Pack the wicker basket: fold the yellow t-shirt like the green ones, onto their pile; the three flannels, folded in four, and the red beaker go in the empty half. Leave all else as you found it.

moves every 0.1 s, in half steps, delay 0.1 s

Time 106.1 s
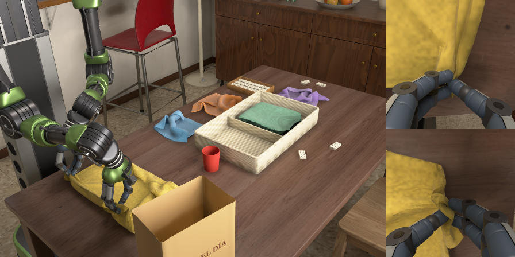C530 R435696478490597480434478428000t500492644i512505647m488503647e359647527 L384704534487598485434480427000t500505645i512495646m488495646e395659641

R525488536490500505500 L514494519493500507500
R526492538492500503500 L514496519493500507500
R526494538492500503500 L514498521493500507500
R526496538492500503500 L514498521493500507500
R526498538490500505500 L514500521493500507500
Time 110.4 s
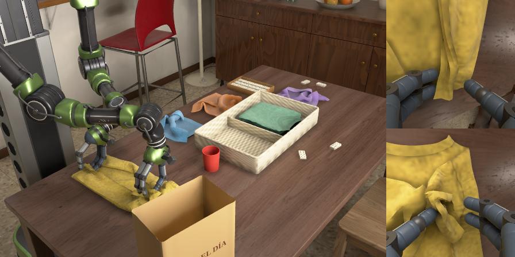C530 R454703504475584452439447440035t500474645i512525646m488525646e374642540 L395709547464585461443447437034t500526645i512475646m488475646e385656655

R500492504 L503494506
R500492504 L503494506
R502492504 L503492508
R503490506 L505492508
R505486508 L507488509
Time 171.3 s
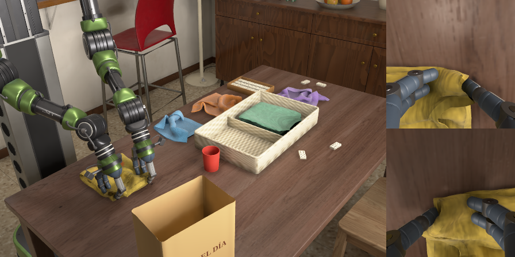C530 R423711512493600507425491565037t500478645i512529647m488534646e339621547 L448711533495600507557509418034t500522646i512476647m488465646e406620614

Rt500505500i500495500 Lt500495500i500507499
Rt500505500i500499500 Lt500495500
Rt500505500 Lt500495500i500506500
Rt500505500 Lt500495500i500505500
Rt500505500i500499500m500500501 Lt500495500i500506500
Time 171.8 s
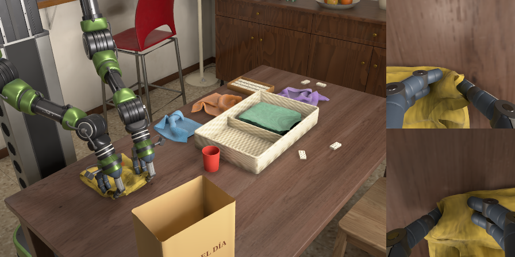C530 R423711512493600507425491565030t500485646i512530647m488534646e339621547 L448711533495600507557509418024t500515646i512481647m488466646e406620614

Rt500505500 Lt500495500i500507499
R496508502498500500500t500506500 Lt500494500i500508499
Rt500506500 Lt500494500i500508499
Rt500506500 Lt500494500i500503499
Rt500506500 Lt500494499m500499500
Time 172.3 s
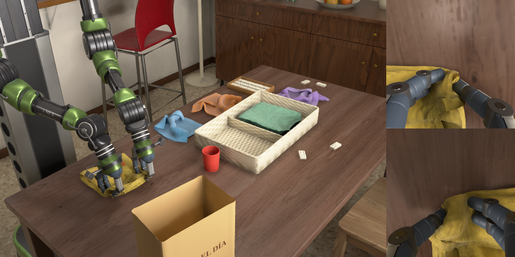C530 R423711512493600507425490565022t500493646i512530647m488534646e339621547 L448711533495600507557509418015t500508646i512484648m488466646e406620614

Rt500503498i500497499m500498500 Lt500497498i500506498m500502500
Rt500514492i500486497m500488499 Lt500486492i500517494m500512498
Rt500523485i500477494m500478496 Lt500477485i500525489m500521496
Rt500525483i500474492m500475494 Lt500474481i500528486m500525494
Rm500478494 Lt500476483
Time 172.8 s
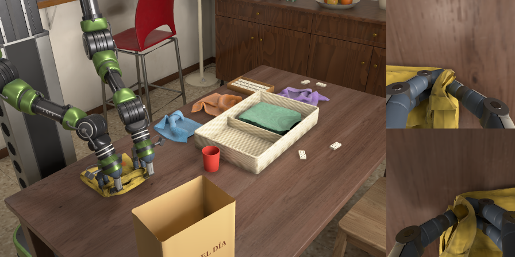C530 R423711512493600507425490565003t500505640i512523645m488528645e339621547 L448711533495600507557509418002t500500643i512486647m488476644e406620614

Lt500477484
Li500528487
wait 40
R496502500 L498498502
R496494500 L498492502
R494484501 L498480502
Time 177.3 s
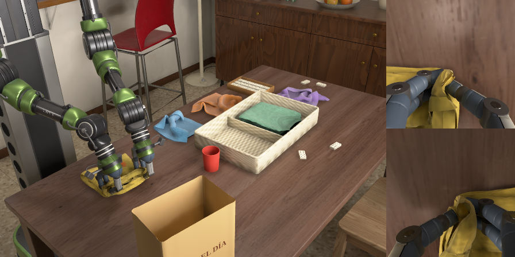C530 R423711512493600506425491565002t500506640i512523645m488527645e339621547 L448711533495600507557509418000t500500642i512486647m488478644e406620614

R492472501i500478492 L498470504
R492460503498500498500 L497458506498500498500t500477484
R492450503496498496500 L495450509498498498500i500529486
R492446505 L493446509496498496500
R490446505496496496500 L493446509
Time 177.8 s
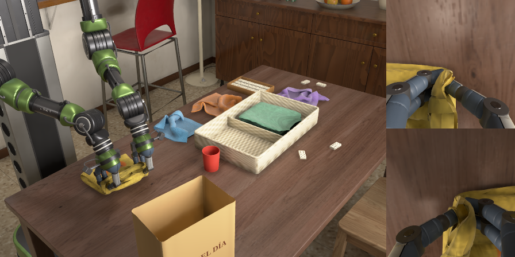C530 R422705512494600505425492565002t500505640i512523645m488526645e335622548 L448705534496600506557508418000t500500642i512486647m488480644e404621618

R492446505 L495448511498498496500
R492448505498496496500 L495448511498496498500
R494452505 L495452511498496498500
R494458505498498498500 L495456511498496498500
R494464505498498498500 L495466509498498498500
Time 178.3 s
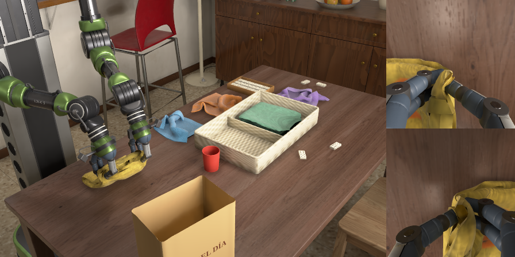C530 R421695513496600503423495564002t500505640i512523645m488526645e329622550 L447694535497600504559505419000t500500642i512486647m488480644e401622624

R496472502 L497474506
R496484502 L496484504
hold
hold
hold
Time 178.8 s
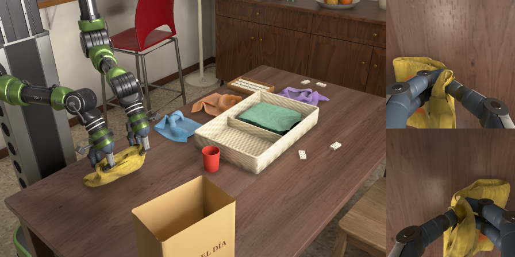C530 R420689513497600502422496563002t500505640i512523645m488526645e327622551 L446689537498600503560504420000t500500642i512486647m488480644e400622626

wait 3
R498500500
hold
hold
R498490500 L500488502498498498500
R498478502498498498500 L500478502
R500460502 L500460504
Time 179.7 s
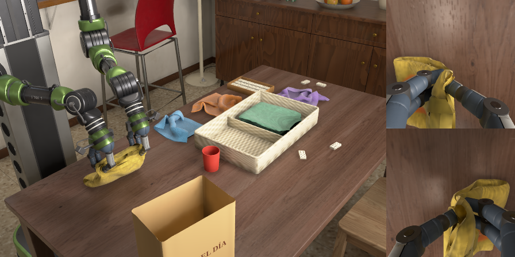C530 R420689513497600502422496563002t500505640i512523645m488526645e327623551 L446689537498600503560503420000t500500642i512486647m488480644e400622626

R500446502498496498500 L501446506500496498500
R502432500498494498500 L503432506500496498500
R504422500498494498500 L503422506498494498500
R506418497498494498500 L502418504498494498500
R508416497498494498500 L501418506498494498500
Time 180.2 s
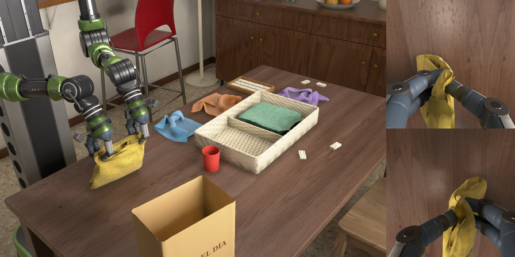C530 R421675513498600500420498560002t500505640i512523645m488526645e326623551 L447675537500600501562501422000t500500642i512486647m488480644e399622628

R508418495498494498500 L500418504498494498500
R510420495498494498500 L500420502498494496500
R511422493498494496500 L504422498
R515422489 L509424493498496496500
R520424482498496496500 L517424488
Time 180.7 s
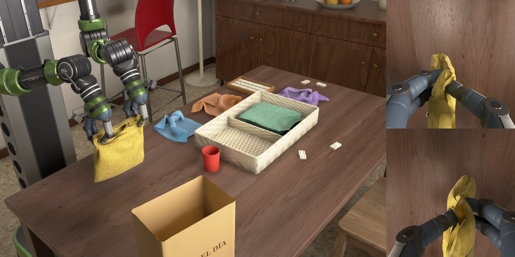C530 R423661512500600499418501557002t500505640i512523645m488526645e328622551 L448661537501600500565499424000t500500642i512486647m488480644e399622628

R526426477 L522426482498496496500
R530428473496498498500 L530426477
R533428469496498496500 L534430473498496496500
R535434467 L535434471
R531442469498498496500 L532442473498498496500
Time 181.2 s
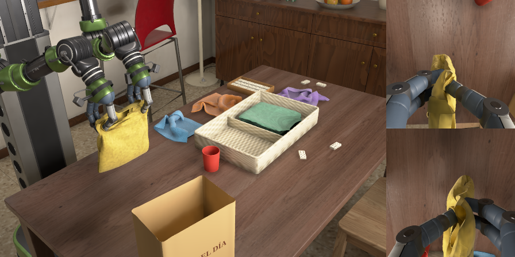C530 R429646506502600497417503556002t500505640i512523645m488526645e337621547 L453646533504600498567496426000t500500642i512486647m488480644e403621620

R526456475498498498500 L526454477498498498500
R518466482498498498500 L520466482
R511480489 L511480491
hold
L500496500
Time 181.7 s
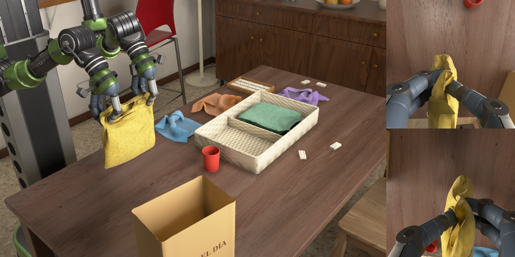C530 R434638502503600496416505555002t500505640i512523645m488526645e344619544 L458638528504600497568495426000t500500642i512486647m488480644e407619613

hold
hold
hold
hold
hold
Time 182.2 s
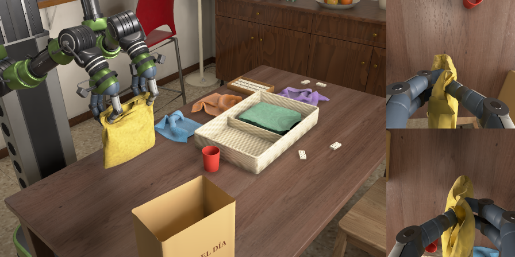C530 R434638501503600496416505555002t500505640i512523645m488526645e345619543 L458638528504600497568495427000t500500642i512486647m488480644e407619612

R498498502
hold
hold
hold
hold
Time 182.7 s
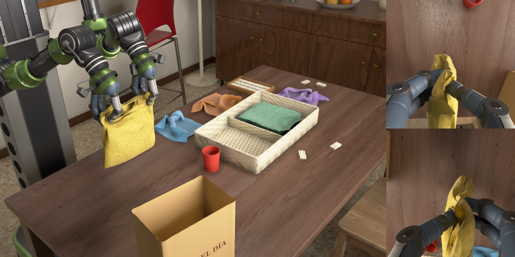C530 R434638502503600496416505555002t500505640i512523645m488526645e345619544 L458638528504600497568495427000t500500642i512486647m488480644e407619612

hold
hold
hold
hold
hold
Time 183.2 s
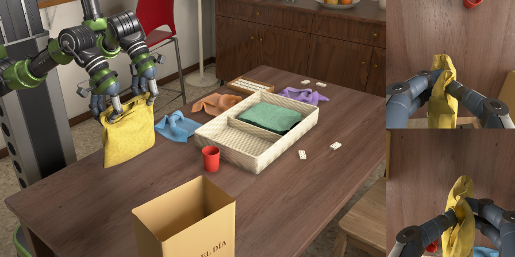C530 R434638502503600496416505555002t500505640i512523645m488526645e345619544 L458638528504600497568495427000t500500642i512486647m488480644e407619612

hold
hold
hold
hold
B500504500
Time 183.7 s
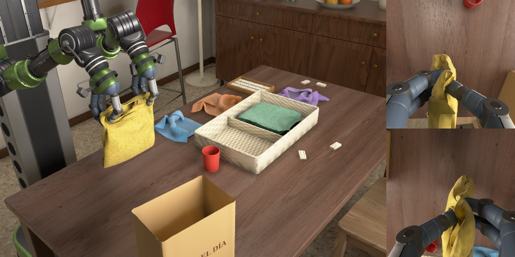C530 R434638502503600496416505555002t500505640i512523645m488526645e345619544 L458638528504600497568495426000t500500642i512486647m488480644e407619612

B500510500
B500517500
B500524500
B500530501
B500537501
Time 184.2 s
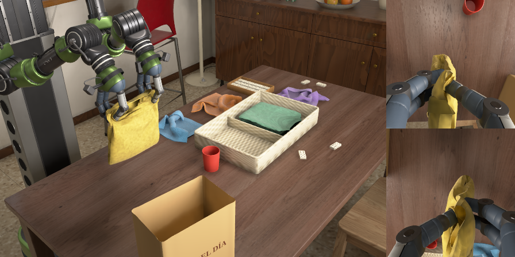C530 R439638507504600496416505555002t500505640i512523645m488526645e349619548 L463638533505600498568495426000t500500642i512486647m488480644e411619617

B500542501
B500548500
B500553500
B500558500
B500562501
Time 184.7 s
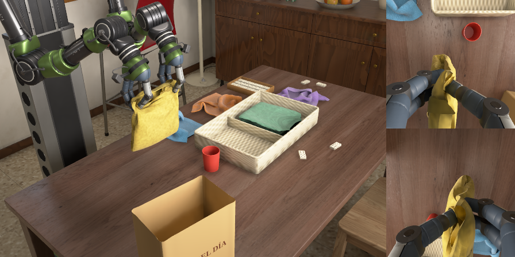C530 R455638525504600496416505555002t500505640i512523645m488526645e364619565 L479638551505600498568495427000t500500642i512486647m488480644e426619634

B500565501
B500568501
B500570501
B499572501
B499574501
